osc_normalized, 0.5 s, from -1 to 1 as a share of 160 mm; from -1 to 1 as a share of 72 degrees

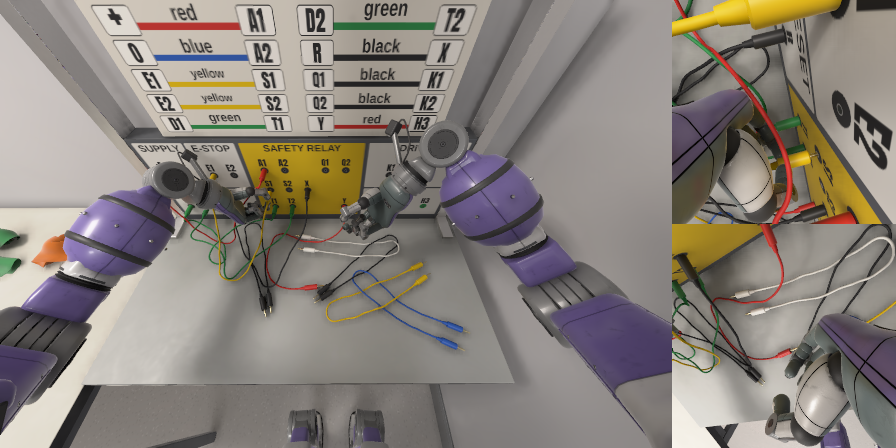R 402 -10 1015, -45 86 -22, 21 -14 -97, 11, tips 17 29 107, 17 65 107, 7 43 74, -10 40 66. L 545 167 940, 40 -89 -20, 4 -21 98, 0, tips 17 -35 107, 18 -56 108, 7 -45 63, -10 -44 56. Base. Head 0 52. Camera 136 0 1363, 62 0 -79, 0 -100 0

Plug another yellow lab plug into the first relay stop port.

[0.000, 0.000, 0.000, 0.000, 0.000, 0.000, 0.77, 0.000, 0.000, 0.000, 0.000, 0.000, 0.000, 0.000, 0.000, 0.000, 0.000, 0.000, 0.000, 0.058, 0.002, -0.002, 0.000, 0.000, 0.000, 1.00, 0.000, 0.000, 0.000, 0.000, 0.000, 0.000, 0.000, 0.000, 0.000, 0.000, 0.000, 0.000, 0.000, 0.000, 0.000, 0.000, 0.000]
